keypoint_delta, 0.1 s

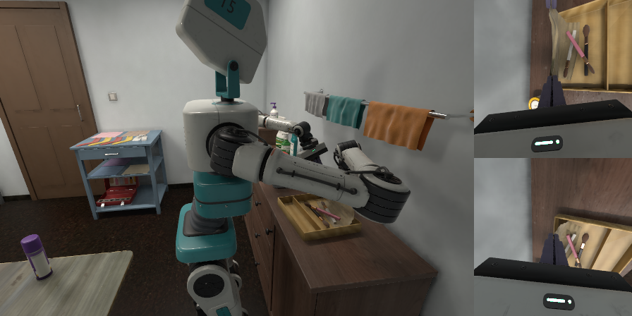R 437 466 749, 34 90 27, -92 37 -10, 2. L 397 464 942, 41 88 -24, -89 33 -30, 2. Base. Camera 588, -1 35 94, 100 2 0

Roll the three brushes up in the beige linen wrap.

R495480500504498500513496501 L496480499511497503503499500
